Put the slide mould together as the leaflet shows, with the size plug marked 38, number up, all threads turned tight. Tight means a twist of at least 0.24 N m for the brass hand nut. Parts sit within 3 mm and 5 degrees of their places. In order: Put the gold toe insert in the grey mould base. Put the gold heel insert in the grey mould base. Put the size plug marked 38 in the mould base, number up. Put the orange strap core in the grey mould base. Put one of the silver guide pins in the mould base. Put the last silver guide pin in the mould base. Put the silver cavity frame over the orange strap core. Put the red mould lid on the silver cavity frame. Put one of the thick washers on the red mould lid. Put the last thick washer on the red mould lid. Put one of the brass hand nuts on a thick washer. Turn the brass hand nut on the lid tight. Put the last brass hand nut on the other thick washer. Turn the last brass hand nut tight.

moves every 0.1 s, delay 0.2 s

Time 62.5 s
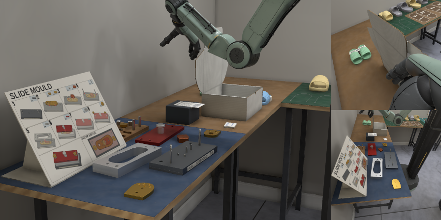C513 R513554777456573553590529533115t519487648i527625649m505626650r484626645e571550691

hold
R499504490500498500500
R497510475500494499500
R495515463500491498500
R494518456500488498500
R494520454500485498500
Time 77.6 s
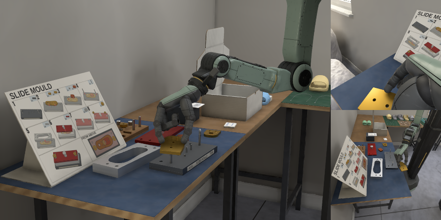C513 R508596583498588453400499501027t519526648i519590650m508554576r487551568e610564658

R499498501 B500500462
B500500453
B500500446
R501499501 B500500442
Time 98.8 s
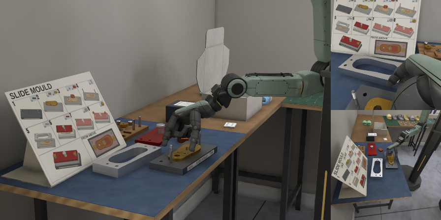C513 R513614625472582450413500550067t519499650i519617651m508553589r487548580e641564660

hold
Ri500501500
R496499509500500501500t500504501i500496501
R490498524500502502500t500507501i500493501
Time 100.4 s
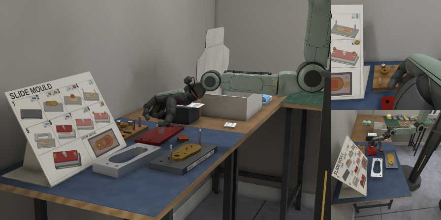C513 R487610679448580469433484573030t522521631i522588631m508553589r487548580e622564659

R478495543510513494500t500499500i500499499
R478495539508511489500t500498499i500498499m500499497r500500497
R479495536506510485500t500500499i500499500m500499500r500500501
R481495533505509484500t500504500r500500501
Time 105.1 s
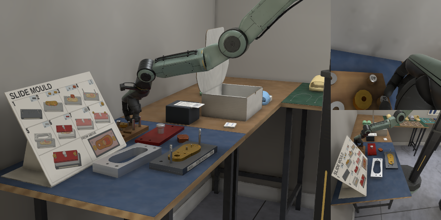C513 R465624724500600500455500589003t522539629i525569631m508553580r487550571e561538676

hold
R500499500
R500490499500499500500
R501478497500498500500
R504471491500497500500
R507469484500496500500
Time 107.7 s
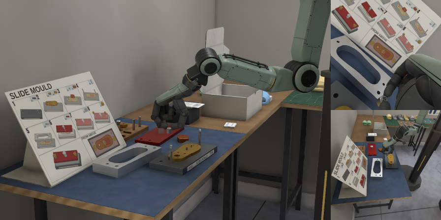C513 R507607629499600501407499537003t522539629i525569631m508553580r487550571e616564653

R504527492
R501516498499499500500
hold
hold
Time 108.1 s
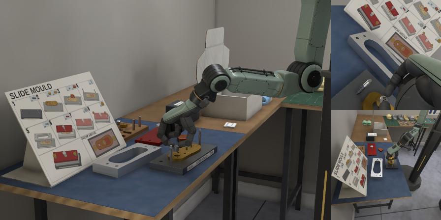C513 R510618622501600501405500531003t523539629i525569631m508553580r487550571e618564653

hold
R501503501
R502506502
R502506502
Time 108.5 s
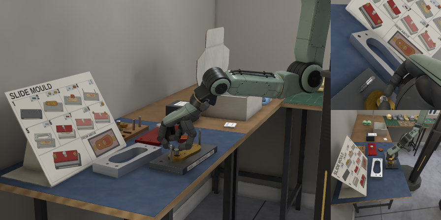C513 R510620622500600500405500531003t523539629i525569631m508553580r487550571e618564653

R501504501
R500502500
hold
hold
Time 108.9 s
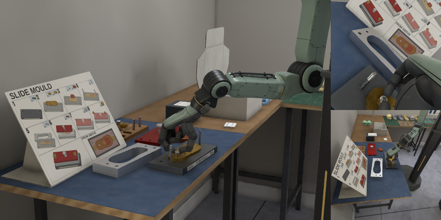C513 R511622622500600500405500531003t523539629i525569631m508553580r487550571e619564653

R500500500
R500501500
R500503500
R500505501
R500504501
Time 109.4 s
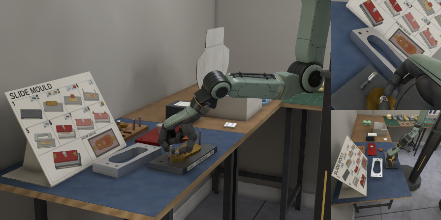C513 R511622622500600500405500531003t523539629i525569631m508553580r487550571e619564653

hold
R501501500
hold
Rt501503499i500498499
Rt500501500i500499500
Rt500499500i500501500
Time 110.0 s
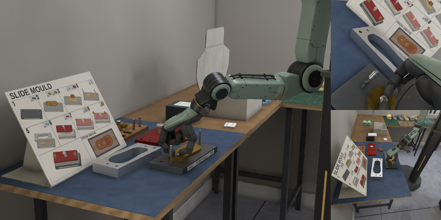C513 R511623622500600500405500531003t523538629i525569631m508553580r487550571e619564653

hold
Rt500498500i500501500
Rt500498500i500502500
Rt500496500i500504500
Rt500496500i499507500m500500503r500499503
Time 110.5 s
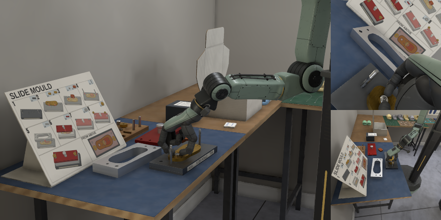C513 R511623622500600500405500531005t523537629i525570631m508553580r487550571e619564654

Rt500499500m500499506r500499505
Rt500501500m500500507r500499506
Rm500500505r500499505
Rt500501500m499500503r500499504
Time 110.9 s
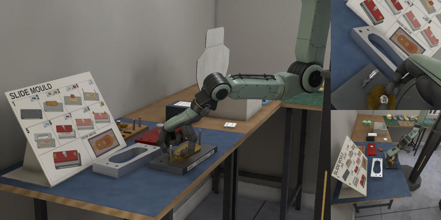C513 R511623622500600500405500531011t522534629i524577631m508552585r487549575e619564654

hold
Rm500500501r500500501
R500498500
R500490500
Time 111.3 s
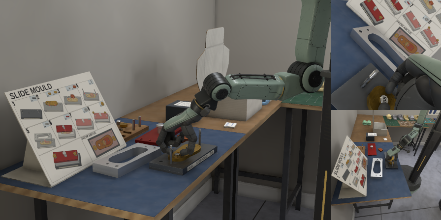C513 R511623622500600500405500531010t522535629i524577631m508552589r487548579e619564653

R500482500
R500478500
R500479500
R500488500
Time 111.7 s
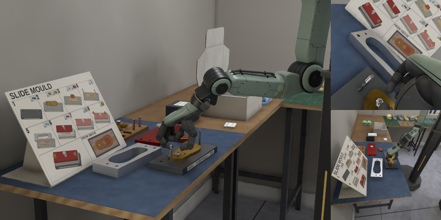C513 R511617622500600500405500531010t522535629i524577631m508552589r487548579e619564653

R500496500
hold
hold
hold
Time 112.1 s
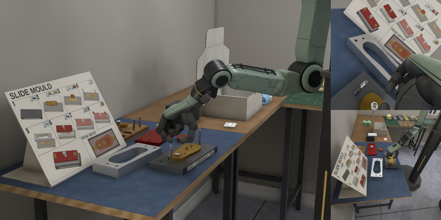C513 R511613622500600500405500531010t522535629i524577631m508552589r487548579e618564653

Rt500497505i498505507
Rt500484515i496519516
Rt499468519i496536517
Rt500464514i499536510
Rt499472505i501526501
Rt498484498i501511498
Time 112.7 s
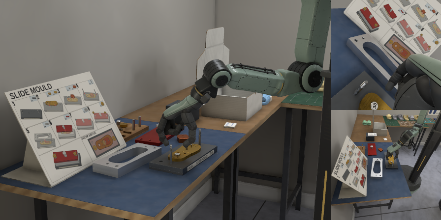C513 R511613622500600500405500531038t522519644i519599648m508552589r487548579e618564653

Rt498492498
hold
R499500502500500501500t499501500i499498500
R495496513499499504500t499506501i499495501
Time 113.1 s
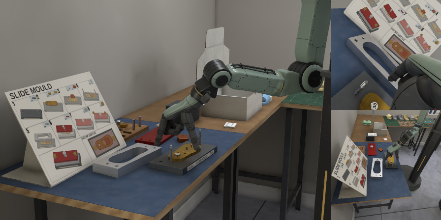C513 R511613622500600500405500531080t520488648i520623649m508552589r487548579e618564653

R490493524498497509500t500509501i500493501
R489491530498496513500t500510500i500494499
R490492533499496515500t500510500i500497498
R491493533500495516500t500510500i500498498
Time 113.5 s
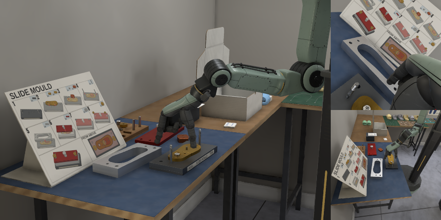C513 R507611629491600498404492528067t520496649i520611652m508552589r487548579e624565656

R493494534501495516500t500510500i500496499
R496495538503494514500t500511500i500493500
R498496543505493511500t500510500i500490500
R502498543506493507500t500509500i500490500
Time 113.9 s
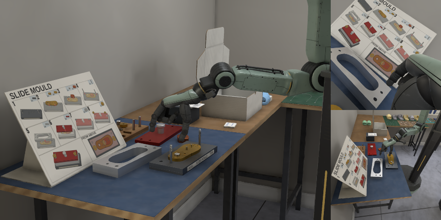C513 R503608644470595497406471520052t520509649i520607650m508552589r487548579e635564658

R505501540506494502500t500502500i500495500
R508504539506495497500t500502500i500495500
R510506538506494491500t500499500i500499500
R513508534504494486500t500507499i500492499m500500499r500500499
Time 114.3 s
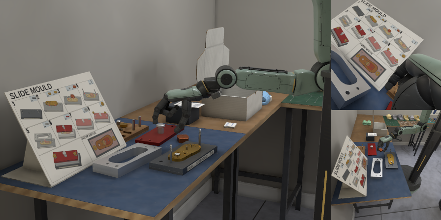C513 R503608662463593500407464508038t520517649i520597650m508552589r487548579e638564656

R515510529502494484500t500500499i500499500m500500501r500500501
R517513527500495484500t500502500i500498500m500500501r500500501
R519514526499496484500t500499500i500501500
R517516521499496486500
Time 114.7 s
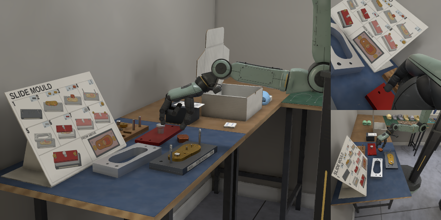C513 R510612677482598502402482497033t520520648i520592650m508552589r487548580e631564656

R511520514499497490500
R505517507
R502508502500500498500
hold
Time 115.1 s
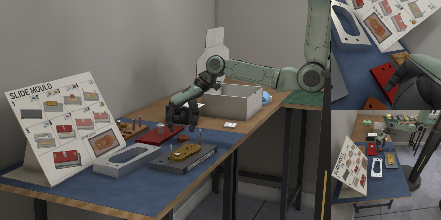C513 R516619685498600500400498493033t520520648i520592650m508552590r487548580e626565658

hold
hold
R499505500
R499511501
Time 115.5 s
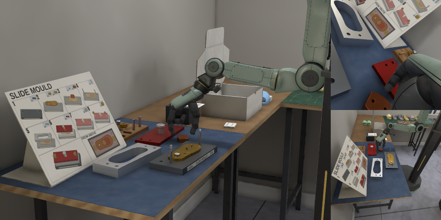C513 R517621685500600500400500493033t520520648i520592650m508552590r487548580e626565658

R499512501
R500510500
hold
hold
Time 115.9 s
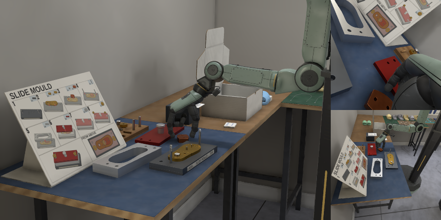C513 R517625685500600500400500493033t520520648i520592650m508552590r487548580e625565658

R500500500
hold
Rt500501500i500499500
Rt500505500i500496500
R500501500
Ri500496500
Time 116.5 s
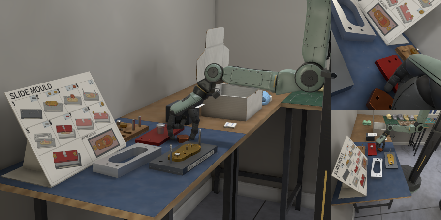C513 R517626685500600500400500493033t520520648i520592650m508552590r487548580e625565658

Rt500498500i500496500
Ri500496500
Ri500496500
Ri500497500
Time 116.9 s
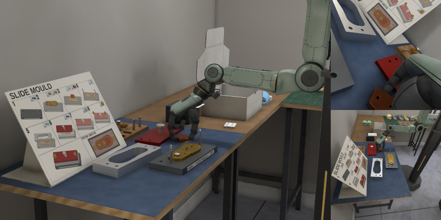C513 R517626685500600500400500493028t520523648i520587650m508552590r487548580e625565658

Ri500496500
Rt500501500i500501500
Rt500508500i500494499m500500498r500500498
Rt501517497i502485496m500499496r500500496
R500498500t502526494i504476493
R498490497500501500500t502526493i504475492m500500496r500500496
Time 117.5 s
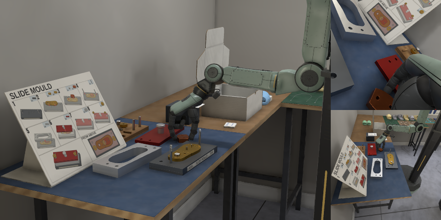C513 R517626685500600500400500493024t520525648i520583650m508552588r487548578e625565658

R495481490500504500500t502527493i504473492m500500496r500500497
R491481476500508500500m500500496r500500497
R487485462500512500500m500500496r500500497
R487488457500515500500m500500496r500501497
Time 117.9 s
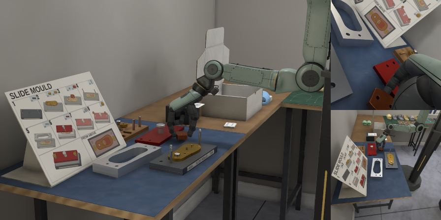C513 R515621680500600500400500499022t519526648i520582650m508552583r487548574e626565658

R490490459500515501500
R496491460500515501500m500500497r500501497
R503490459499516500500
R509490458499516500500m500501498r500501498
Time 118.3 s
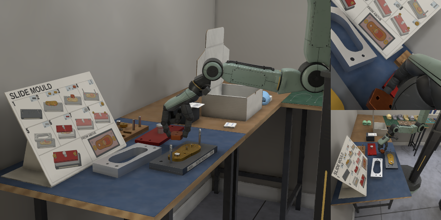C513 R511616662500600501402500522022t519526648i520582650m508552578r487549570e627565657

R517490458499516500500
R522492461499514500500m500502499r500502499
R518498471499509500500
R511504482499505499500
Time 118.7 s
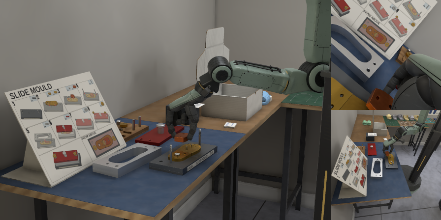C513 R518612644499600501410499545023t519526648i520582650m508553576r487551568e630565658

R505504493
hold
R500500500
hold
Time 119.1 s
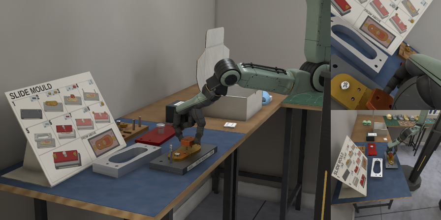C513 R521614639499600500413499549023t519526648i520582650m508554576r487552568e630565658

hold
R501502500500501500500
R501505500
R500505500
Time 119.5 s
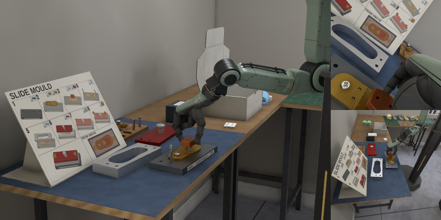C513 R521615639500600500413500549023t519526648i520582650m508554576r487552568e630565658

R500504500
R501506500
R501506500
R500503500
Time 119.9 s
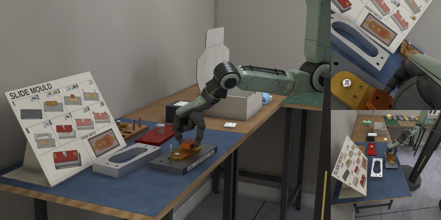C513 R521617639500600500413500549023t519526648i520582650m508554576r487552568e630565658

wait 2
R500501500t502519496i503481495
Rt501506499i501494499
Rt500499500i500501500
hold
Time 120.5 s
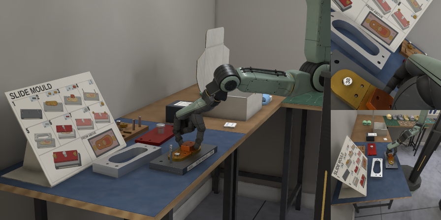C513 R521618639500600500413500549025t519524648i520583650m508554576r487552568e630565658

hold
Rt500499500i500501500
Rt500497500i500503500
Rt500495500i500508500m500499504r500498504
Rt500496500m500498508r500497507
Rt500499500i499504500m500498509r500497508
Rt500501500m500500507r500499507
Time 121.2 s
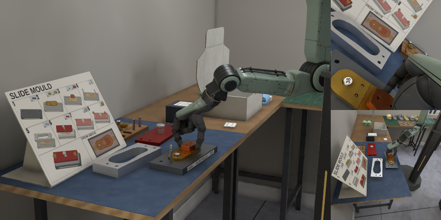C513 R521618639500600500413500549032t519520648i520590650m508553578r487550570e630565658

Rm499500505
Rm499500504r500500503
Rm500500502
hold
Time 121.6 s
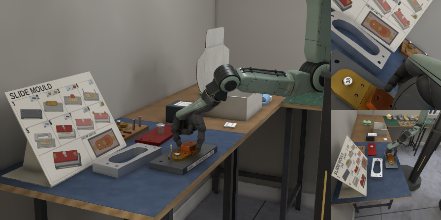C513 R521618639500600500413500549033t519520648i519592650m508552588r487548578e630565658

hold
R500497501
R500487502501499502500m500500501
R498478505502498504500
R492476515505496508500
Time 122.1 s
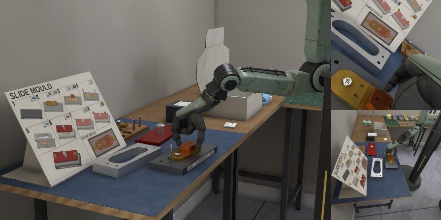C513 R521616639499600500413499549033t519520648i519592650m508552589r487548579e631565659

R487479524508494512500
R486484527510493512500
R487488526513494511500
R485490526515494509500
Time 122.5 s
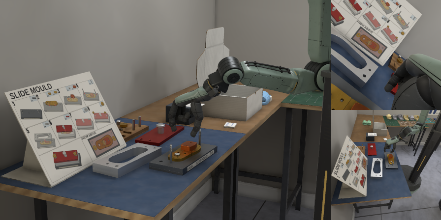C513 R516608647486599508411484542033t519520648i519592650m508552590r487548579e634564660

R485492526516494506500
R484494525517494502500
R484495525517494499500
R484496525516494496500
